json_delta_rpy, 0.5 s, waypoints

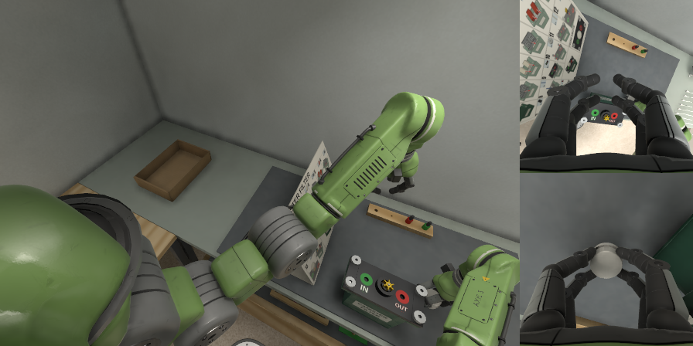R 515 -347 863, 0 -1 -100, -50 87 -1, 26, tips 19 -21 146, 18 21 146, -18 22 146, -18 -22 146. L 597 -80 1172, 30 -16 -94, 26 -93 24, 18, tips 19 17 147, 18 -17 147, -18 -17 147, -18 17 146. Base. Camera 105 34 1638, 60 31 -74, 46 -89 0

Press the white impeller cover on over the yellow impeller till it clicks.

{"right": {"position": {"x": 33.6, "y": 15.4, "z": 68.0}, "rotation": {"roll": 1.5, "pitch": 1.1, "yaw": -7.8}, "grip": 0.09, "thumb": {"thumb_x": -0.6, "thumb_y": 15.3, "thumb_z": -5.7}, "index": {"index_x": 0.0, "index_y": -22.2, "index_z": -9.3}, "middle": {"middle_x": 0.0, "middle_y": -23.5, "middle_z": -9.1}, "ring": {"ring_x": 0.0, "ring_y": 23.9, "ring_z": -9.6}}, "left": {"position": {"x": 0.1, "y": 0.0, "z": 0.0}, "thumb": {"thumb_x": 0.0, "thumb_y": 0.2, "thumb_z": 0.1}, "index": {"index_x": 0.0, "index_y": -0.3, "index_z": 0.1}, "middle": {"middle_x": 0.0, "middle_y": -0.2, "middle_z": 0.1}, "ring": {"ring_x": 0.0, "ring_y": -0.8, "ring_z": -0.1}}}
